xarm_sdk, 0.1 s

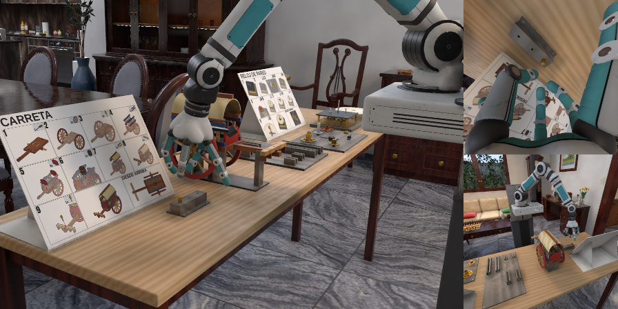R 561 330 917, 24 0 -97, 18 98 5, 24, tips 0 -20 146, 112 -36 129, 11 16 146, -12 16 146, -108 -35 133. Base. Camera -82 1272 1276, 46 -85 -27, -88 -48 3
arm.set_servo_cartesian([560.5, 329.7, 917.5, 177.0, 13.8, 168.7])
arm.set_gripper_position(127)
arm.move_thumb(0.0, -20.3, 146.2)
arm.move_index(112.5, -36.3, 129.3)
arm.move_middle(11.3, 15.6, 146.4)
arm.move_ring(-11.7, 15.9, 146.3)
arm.move_little(-108.4, -35.1, 133.3)
base.move(0.0, 0.0, 0.0)

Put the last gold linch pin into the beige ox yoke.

arm.set_servo_cartesian([560.2, 329.0, 884.2, 178.2, 14.6, 172.5])
arm.set_gripper_position(125)
arm.move_thumb(0.0, -20.8, 145.9)
arm.move_index(111.9, -36.6, 129.6)
arm.move_middle(10.6, 15.7, 146.1)
arm.move_ring(-11.5, 15.5, 145.5)
arm.move_little(-111.3, -36.7, 130.1)
